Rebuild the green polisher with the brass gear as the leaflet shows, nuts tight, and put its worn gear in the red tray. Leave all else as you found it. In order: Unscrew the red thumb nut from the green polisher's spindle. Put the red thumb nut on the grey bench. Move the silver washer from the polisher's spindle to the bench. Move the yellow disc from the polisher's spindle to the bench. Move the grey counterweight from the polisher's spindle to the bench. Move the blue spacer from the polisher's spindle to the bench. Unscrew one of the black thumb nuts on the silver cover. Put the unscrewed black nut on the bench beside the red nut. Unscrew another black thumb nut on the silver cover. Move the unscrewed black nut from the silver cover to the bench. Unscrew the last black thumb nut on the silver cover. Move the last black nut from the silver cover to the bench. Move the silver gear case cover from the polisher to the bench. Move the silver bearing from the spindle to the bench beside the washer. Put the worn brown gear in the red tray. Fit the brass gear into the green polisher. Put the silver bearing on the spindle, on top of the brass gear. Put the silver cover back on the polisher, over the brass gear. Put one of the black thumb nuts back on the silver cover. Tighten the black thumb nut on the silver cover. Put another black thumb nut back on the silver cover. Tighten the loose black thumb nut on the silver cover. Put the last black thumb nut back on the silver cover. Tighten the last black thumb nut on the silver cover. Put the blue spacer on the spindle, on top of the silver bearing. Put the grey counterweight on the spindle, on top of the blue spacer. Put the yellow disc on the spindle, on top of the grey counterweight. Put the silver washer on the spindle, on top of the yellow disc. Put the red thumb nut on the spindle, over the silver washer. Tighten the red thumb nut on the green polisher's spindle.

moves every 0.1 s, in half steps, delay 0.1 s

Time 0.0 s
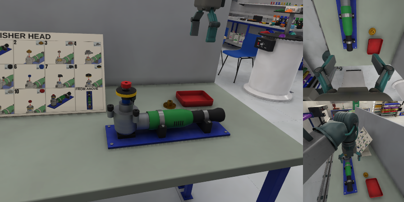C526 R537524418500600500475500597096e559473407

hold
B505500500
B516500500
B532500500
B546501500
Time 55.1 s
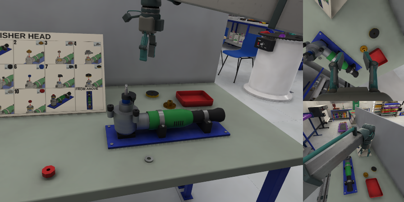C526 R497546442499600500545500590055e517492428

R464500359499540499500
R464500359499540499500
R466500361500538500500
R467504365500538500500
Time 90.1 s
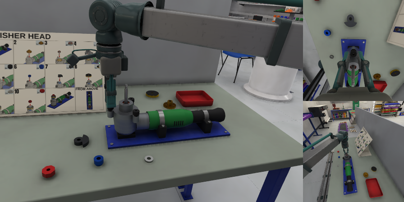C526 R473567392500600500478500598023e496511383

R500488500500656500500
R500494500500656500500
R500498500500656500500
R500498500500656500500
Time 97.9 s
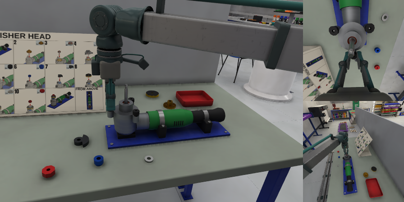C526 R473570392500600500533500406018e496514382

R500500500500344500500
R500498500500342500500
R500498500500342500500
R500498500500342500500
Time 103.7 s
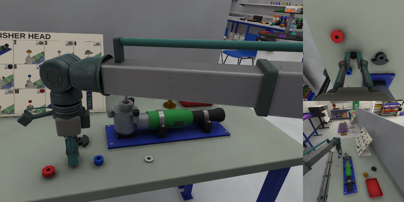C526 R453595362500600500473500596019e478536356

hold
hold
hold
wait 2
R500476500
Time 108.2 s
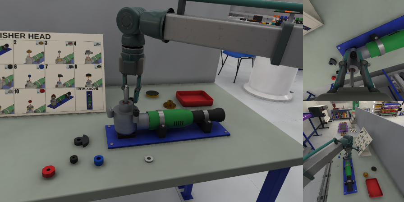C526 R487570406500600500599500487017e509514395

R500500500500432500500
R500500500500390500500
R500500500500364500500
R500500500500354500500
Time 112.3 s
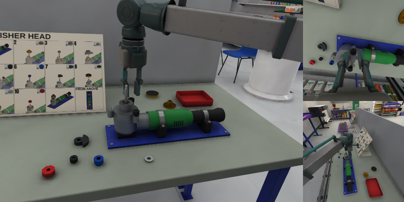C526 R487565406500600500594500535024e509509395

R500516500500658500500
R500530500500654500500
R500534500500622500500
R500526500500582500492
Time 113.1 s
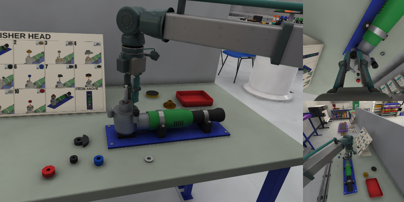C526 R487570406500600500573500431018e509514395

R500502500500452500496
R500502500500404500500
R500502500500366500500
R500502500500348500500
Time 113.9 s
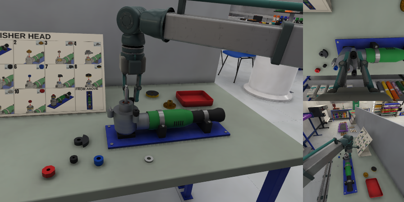C526 R487570406500600500593500537018e509514395

R500502500500340500500
R500502500500340500500
R500502500500340500500
R500502500500340500500
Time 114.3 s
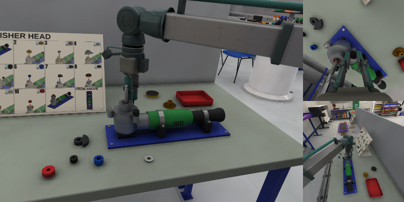C526 R487570406500600500531500595018e509514395

R500502500500340500500
R500502500500340500500
R500502500500340500500
R500502500501342501500
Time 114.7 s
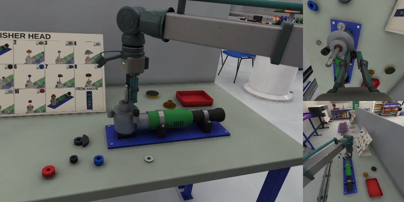C526 R487570406500600500447500585018e509514395

R500502500501342501500
R500502500501348501500
R500502500500384500500
R500502500500428500510
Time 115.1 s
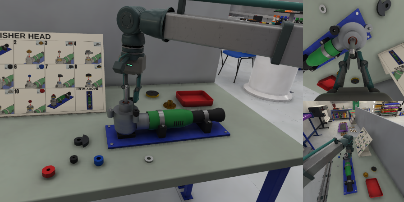C526 R487570406500600500401500517018e509514395

R500502500500466500505
hold
hold
hold
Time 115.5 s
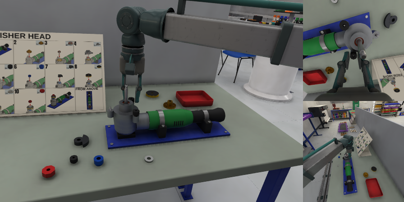C526 R487570406500600500400500494023e509514395

hold
R500488500500550500500
R500478500500600500500
R500470500500640500500
R500470500500656500500
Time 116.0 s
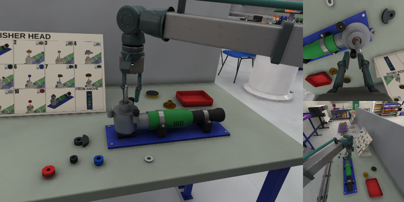C526 R487569406500600500401500514023e509513395

R500480500500658500500
R500488500500658500500
R500496500500656500500
R500498500500654500500
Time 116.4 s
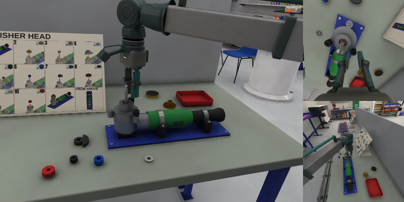C526 R487565406500600500445500584023e509509395

R500500500500654500500
R500500500500652500500
R500500500500652500500
R500500500499652501500
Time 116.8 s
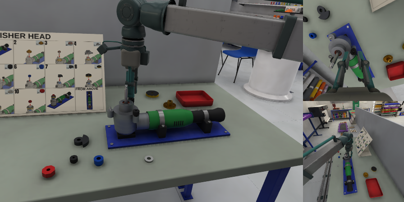C526 R487565406500600500526500597023e509509395

R500500500499654501500
R500500500499654501500
R500500500500654500500
R500502500500654500500
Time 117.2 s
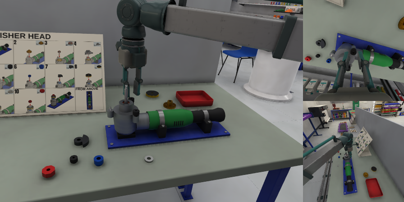C526 R487565406500600500589500545023e509509395

R500516500500656500500
R500530500499652501500
R500534500499622501500
R499526501500584500492
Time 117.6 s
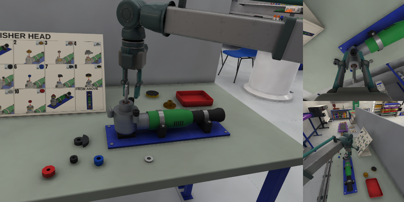C526 R487567406500600500593500463023e509511395

R500516500500544500500
hold
hold
hold
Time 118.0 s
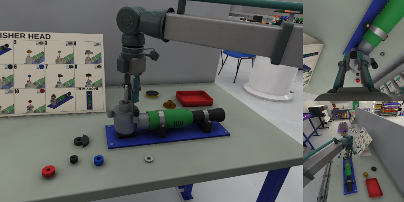C526 R487570406500600500574500432018e509514395

hold
R500500500500492500496
R500500500500452500500
R500500500500406500500
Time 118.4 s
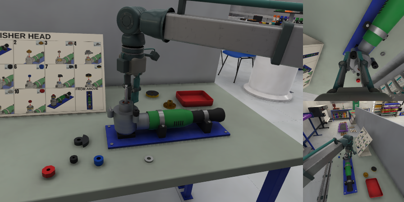C526 R487570406500600500574501432018e509514395

R500500500500368500500
R500500500500350500500
R500500500500344500500
R500500500501342499500
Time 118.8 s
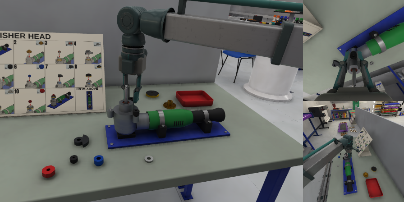C526 R487570406499600500600501496018e509514395

R500500500501342499500
R500500500501342499500
R500500500501342499500
R500500500500342500500
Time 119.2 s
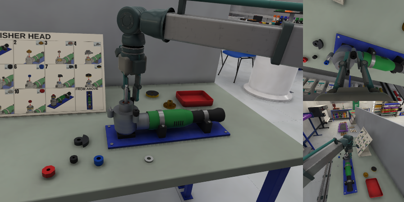C526 R487570406500600500576500565018e509514395

R500500500500340500500
R500500500500340500500
R500500500500340500500
R500500500500342500500
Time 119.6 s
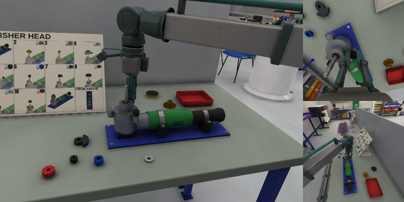C526 R487570406500600500499500600018e509514395

R500500500501342501500
R500500500501342501500
R500500500501342501500
R500500500501348501500
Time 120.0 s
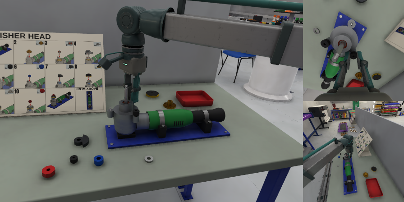C526 R487570406500600500423500564018e509514395

R500500500500384500500
R500500500500428500510
R500500500500466500505
hold
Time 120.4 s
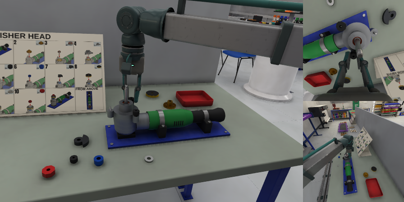C526 R487570406500600500400500500018e509514395

hold
hold
hold
R500490500500550500500
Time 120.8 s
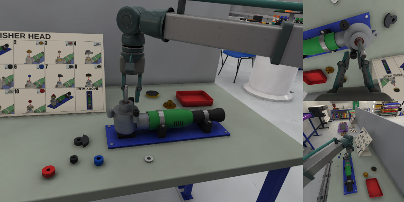C526 R487570406500600500400500494023e509514395

R500478500500600500500
R500470500500642500500
R500470500500656500500
R500480500500658500500
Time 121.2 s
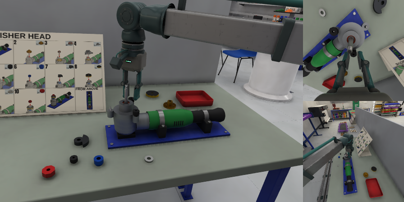C526 R487566406500600500415500553023e509510395

R500488500500656500500
R500496500500654500500
R500498500500654500500
R500500500500654500500
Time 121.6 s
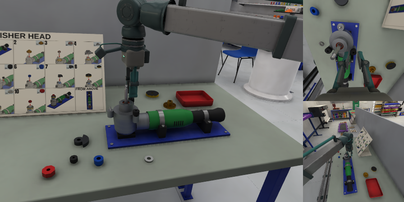C526 R487565406500600500474500597023e509509395

R500500500500654500500
R500500500500652500500
R500500500499652501500
R500500500499652501500
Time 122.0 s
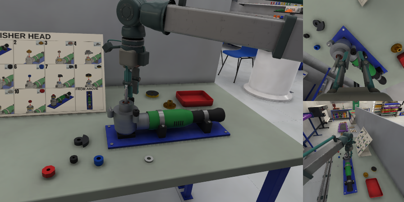C526 R487565406500600500555500584023e509509395

R500500500499654501500
R500500500500654500500
R500502500500654500500
R500516500500656500500
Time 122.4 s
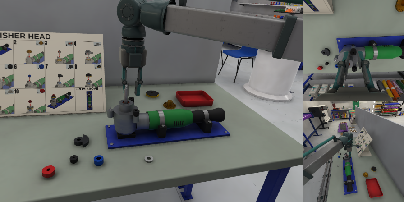C526 R487565406500600500599500515023e509509395

R500530500500652500500
R500534500500622500500
R500526500500582500492
R500516500500544500500
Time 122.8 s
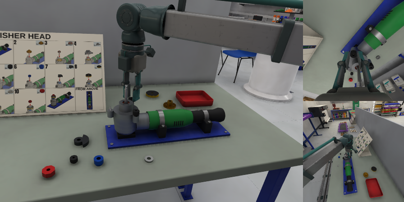C526 R487569406500600500581500442023e509512395

hold
hold
R500502500500494500500
R500502500500452500496
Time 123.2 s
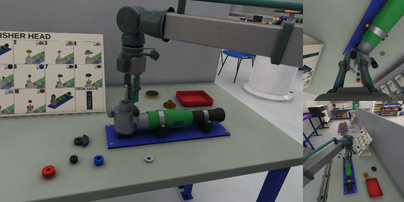C526 R487570406500600500573500432018e509514395

R500502500500404500500
R500502500500366500500
R500502500500348500500
R500502500500342500500
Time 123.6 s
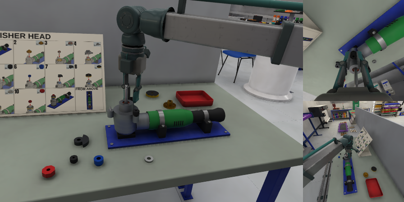C526 R487570406500600500597500474018e509514395

R500502500500342500500
R500502500500340500500
R500502500500340500500
R500502500501340499500
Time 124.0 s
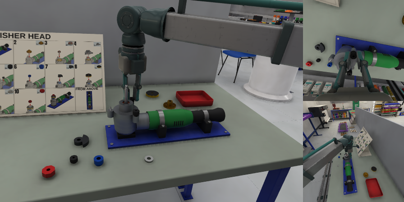C526 R487570406499600500582501557018e509514395

R500502500501340499500
R500502500501342499500
R500502500501342499500
R500502500500342500500
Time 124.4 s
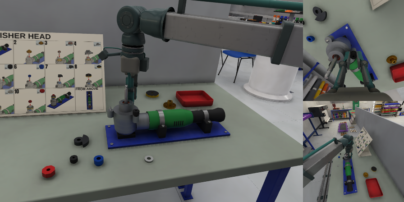C526 R487570406500600500510500599018e509514395

R500502500500340500500
R500502500500340500500
R500502500500340500500
R500502500501342501500
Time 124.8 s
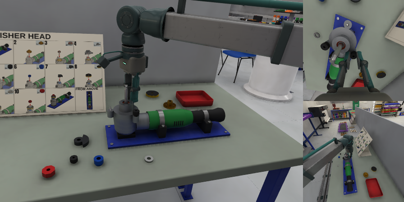C526 R487570406500600500431500572018e509514395

R500502500501348501500
R500502500501384501500
R500502500500428500510
R500502500500466500505
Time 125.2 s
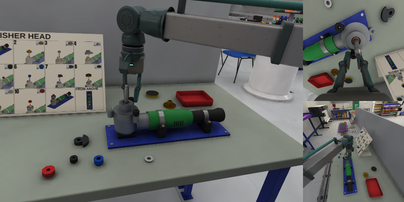C526 R487570406500600500400500501018e509513395

hold
hold
hold
hold
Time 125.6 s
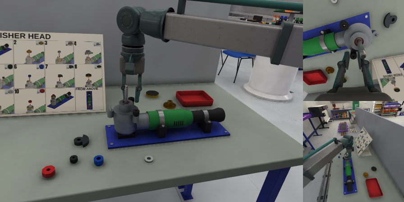C526 R487570406500600500400500495023e509514395

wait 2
R500488500500550500500
R500478500500600500500
R500470500500640500500
R500472500500656500500
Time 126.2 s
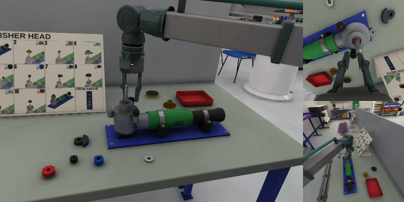C526 R487569406500600500401500515023e509512395

R500480500500658500500
R500488500500658500500
R500494500500656500500
R500498500500656500500
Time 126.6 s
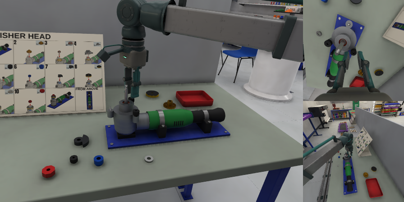C526 R487565406500600500446500584023e509509395

R500500500500656500500
R500500500500656500500
R500500500499654501500
R500500500499654501500
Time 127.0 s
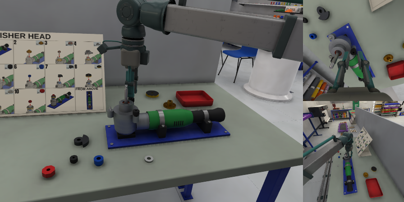C526 R487565406500600501538500593023e509509395

R500500500499654501500
R500500500500654500500
R500500500500656500500
R500502500500656500500
